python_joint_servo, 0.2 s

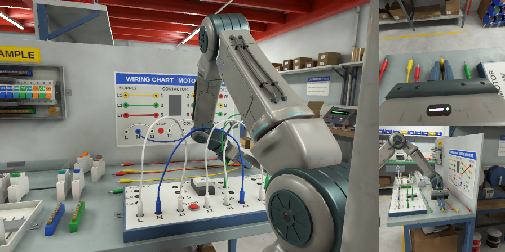R joints 2 39 -13 104 -60 55 -48, 525 -280 27, -15 -79 -60, -98 18 1, 11. Torso joints 472. Base. Camera -118 289 292, 88 -45 -14, -45 -89 2
arm.servo_j([0.042, 0.684, -0.219, 1.816, -1.043, 0.966, -0.843])
arm.gripper.move(0.011)
torso.move(0.472)
base.move(0.000, 0.000, 0.000)

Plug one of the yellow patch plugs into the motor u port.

arm.servo_j([0.147, 0.578, -0.144, 1.825, -0.886, 0.929, -1.011])
arm.gripper.move(0.000)
